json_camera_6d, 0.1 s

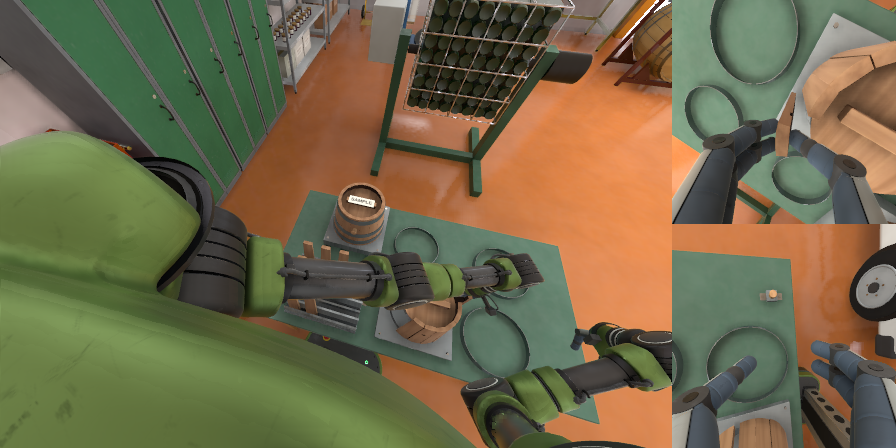R 694 383 630, 11 76 64, -26 64 -72, 59, tips 0 -39 145, 12 37 146, -12 37 146. L 454 239 772, 25 46 85, -96 22 16, 8, tips 0 12 145, 12 -13 146, -12 -13 147. Base. Camera 1004, 0 -51 -86
{"right": {"position": [0.694, 0.383, 0.630], "rotation": [0.960, 0.081, -0.269, -0.257, 0.642, -0.722], "gripper": 0.059, "thumb": [0.000, -0.039, 0.145], "index": [0.012, 0.037, 0.146], "middle": [-0.012, 0.037, 0.146]}, "left": {"position": [0.454, 0.239, 0.772], "rotation": [0.111, 0.859, -0.499, -0.963, 0.218, 0.160], "gripper": 0.008, "thumb": [0.000, 0.012, 0.145], "index": [0.012, -0.013, 0.146], "middle": [-0.012, -0.013, 0.147]}, "base": [0.000, 0.000, 0.000]}

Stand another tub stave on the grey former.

{"right": {"position": [0.694, 0.383, 0.630], "rotation": [0.960, 0.081, -0.270, -0.257, 0.642, -0.722], "gripper": 0.059, "thumb": [0.000, -0.039, 0.145], "index": [0.012, 0.038, 0.146], "middle": [-0.012, 0.038, 0.146]}, "left": {"position": [0.448, 0.246, 0.782], "rotation": [0.115, 0.856, -0.504, -0.962, 0.222, 0.157], "gripper": 0.000, "thumb": [0.000, 0.001, 0.140], "index": [0.012, -0.004, 0.142], "middle": [-0.012, -0.002, 0.143]}, "base": [0.000, 0.000, 0.000]}
